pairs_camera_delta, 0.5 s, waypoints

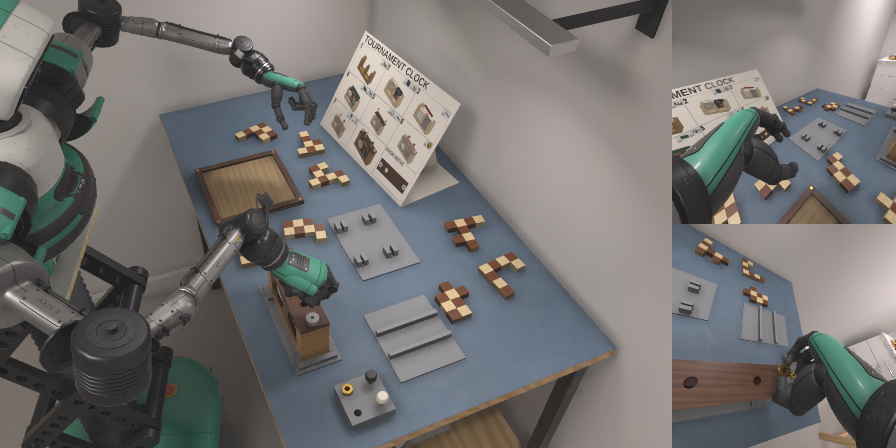R -50 142 1190, 1 71 70, 100 6 -7, 9, tips 18 30 106, 18 63 107, 6 45 63, -10 43 57, -22 42 52. L -98 -249 1525, 19 97 11, -97 17 20, 41, tips 14 -19 125, 24 -75 126, 6 -74 125, -10 -40 66, -21 -39 59. Base. Camera 1096, 0 -71 -70

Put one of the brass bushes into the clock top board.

R: position x=-13 y=+8 z=+35 rotation rx=+0.4 ry=-2.1 rz=-1.5 grip=-9 thumb thumb_x=+0 thumb_y=+2 thumb_z=-2 index index_x=+1 index_y=-5 index_z=-2 middle middle_x=+0 middle_y=-1 middle_z=+0 ring ring_x=+0 ring_y=+0 ring_z=-1 little little_x=+0 little_y=+0 little_z=+0 | L: position x=+0 y=+0 z=+0 grip=+1 thumb thumb_x=+0 thumb_y=+0 thumb_z=+0 index index_x=+0 index_y=+0 index_z=+0 middle middle_x=+0 middle_y=+0 middle_z=+0 ring ring_x=+0 ring_y=+0 ring_z=+0 little little_x=+0 little_y=+0 little_z=+0 | base forward=+0 left=+0 turn_left=+0.0
